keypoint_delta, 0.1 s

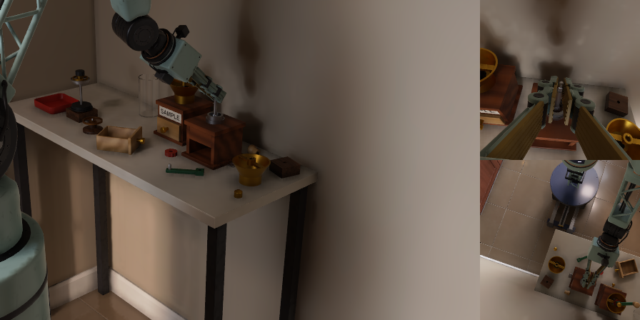R -37 590 1757, 55 63 55, 70 0 -71, 9. Camera 778, 2 41 91, 100 -5 0

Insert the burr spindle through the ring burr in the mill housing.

R500500500488501512512501488
